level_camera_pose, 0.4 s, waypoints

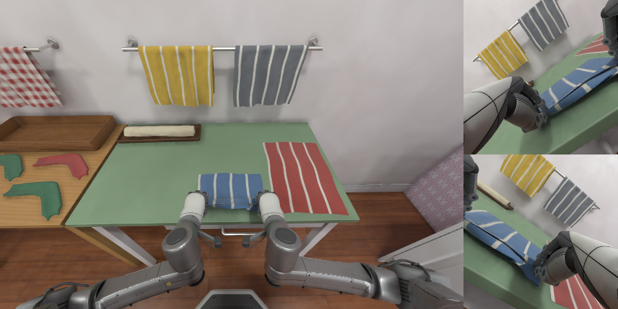R 107 599 318, 0 91 42, 1 -42 91, 0, tips 18 47 133, 25 62 136, 6 63 134, -12 58 132. L -105 600 318, 0 91 43, -1 43 -91, 0, tips 18 -46 132, 25 -61 135, 6 -60 134, -11 -57 132. Base. Head 0 46. Camera 1427, 0 72 70, 100 0 0
R527650329500591542501458591000t500500500i500500500m500500500r500500500 L474650330500591543499543409000t500500500i500500500m500500500r500500500 B500500500 E500500

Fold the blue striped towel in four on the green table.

R527650330500591542501458591028t497482501i500511499m500509501r500515500 L474650330500591543499543409028t497517502i499488501m500488501r500484500
